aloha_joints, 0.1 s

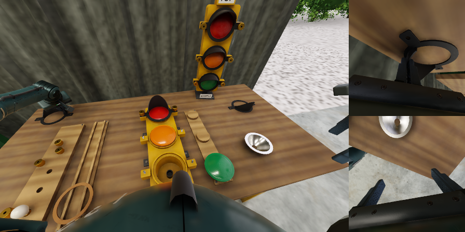R joints 134 95 -116 115 -85 108 -30, 322 -448 1022, -1 1 -100, 79 -61 -1, 110. L joints 83 57 -101 47 66 -51 61, 582 664 882, 34 51 -79, -83 55 0, 4. Torso joints 376. Base. Head 3 44. Camera 111 4 1308, 72 4 -69, 5 -100 0
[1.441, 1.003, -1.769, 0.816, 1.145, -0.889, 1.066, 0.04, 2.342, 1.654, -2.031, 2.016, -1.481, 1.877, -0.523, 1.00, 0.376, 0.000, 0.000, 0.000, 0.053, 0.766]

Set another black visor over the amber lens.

[1.504, 1.049, -1.758, 0.924, 1.103, -0.968, 1.097, 0.00, 2.342, 1.655, -2.031, 2.016, -1.482, 1.877, -0.524, 1.00, 0.376, 0.000, 0.000, 0.000, 0.053, 0.765]
